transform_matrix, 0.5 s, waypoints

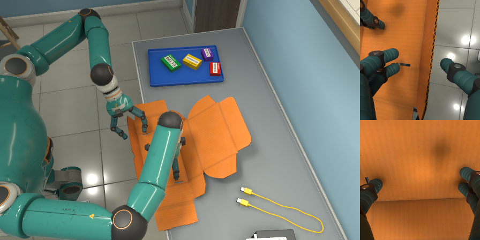R 555 -91 19, 2 1 -100, -3 100 1, 109, tips 0 -63 146, 12 63 147, -12 63 146. L 442 38 42, 29 -48 -83, -96 -10 -27, 57, tips 0 38 145, 12 -37 146, -12 -37 146. Base. Camera 466 -568 991, 13 54 -83, 98 -21 1
right matrix: -0.999 -0.031 0.015 0.555 -0.030 1.000 0.008 -0.091 -0.015 0.008 -1.000 0.019; gripper: 0.109; thumb: 0.000 -0.063 0.146; index: 0.012 0.063 0.147; middle: -0.012 0.063 0.146
left matrix: -0.049 -0.956 0.288 0.442 -0.872 -0.100 -0.480 0.038 0.488 -0.275 -0.829 0.042; gripper: 0.057; thumb: 0.000 0.038 0.145; index: 0.012 -0.037 0.146; middle: -0.012 -0.037 0.146
base: 0.000 0.000 0.000

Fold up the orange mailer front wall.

right matrix: -0.999 -0.038 0.009 0.554 -0.038 0.999 0.016 -0.094 -0.010 0.016 -1.000 0.003; gripper: 0.116; thumb: 0.000 -0.067 0.145; index: 0.012 0.066 0.147
left matrix: -0.006 -0.995 0.101 0.447 -0.665 -0.072 -0.743 0.069 0.747 -0.072 -0.661 0.032; thumb: 0.000 0.037 0.145; index: 0.012 -0.037 0.147; middle: -0.012 -0.036 0.146
base: 0.000 0.001 0.000
